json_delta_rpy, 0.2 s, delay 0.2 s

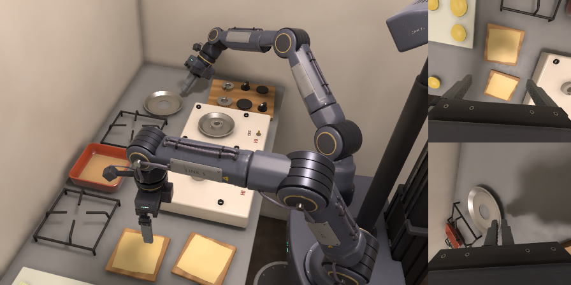R 587 -507 44, 49 41 -77, -58 -49 -64, 7. L 525 201 190, 0 0 -100, 0 -100 0, 110. Base. Camera 331 791 1008, 8 -72 -68, -99 -14 3

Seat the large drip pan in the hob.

{"right": {"position": {"x": 3.9, "y": 3.1, "z": -7.2}, "grip": 0.08}}
